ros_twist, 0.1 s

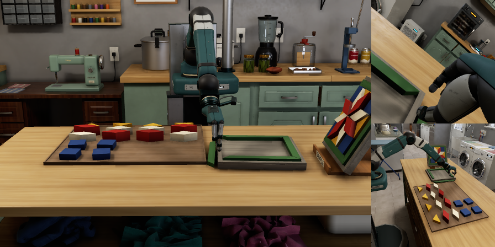R 805 7 63, 26 5 -97, 96 -9 25, 18, tips 15 24 124, 15 70 125, 7 44 74. Base. Camera 2085 -188 506, -96 7 -27, 7 100 -1

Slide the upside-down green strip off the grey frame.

twist: {linear: {x: 0.122, y: -0.100, z: -0.066}, angular: {x: -0.22, y: -0.14, z: 0.05}}
gripper: {position: 0.017}
thumb: {thumb_x: 0.000, thumb_y: 0.000, thumb_z: 0.000}
index: {index_x: 0.000, index_y: 0.000, index_z: 0.000}
middle: {middle_x: 0.000, middle_y: 0.000, middle_z: 0.000}
cmd_vel: {linear: {x: 0.000, y: 0.000}, angular: {z: 0.00}}
